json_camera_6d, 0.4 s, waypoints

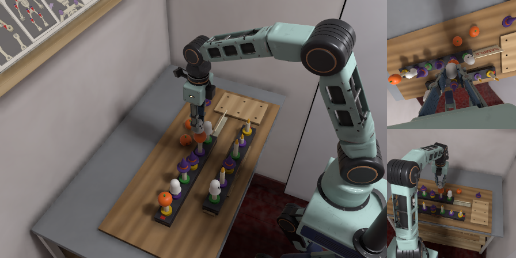R 15 -23 1148, 0 68 73, 42 -66 62, 30. Base. Camera 1035, -1 -68 -73
{"arm": {"position": [0.015, -0.023, 1.148], "rotation": [-0.906, -0.308, 0.291, 0.424, -0.661, 0.619], "gripper": 0.030}, "base": [0.000, 0.000, 0.000]}

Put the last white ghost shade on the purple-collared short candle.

{"arm": {"position": [0.151, -0.048, 1.177], "rotation": [-0.989, -0.099, 0.106, 0.145, -0.723, 0.676], "gripper": 0.021}, "base": [0.000, 0.000, 0.000]}
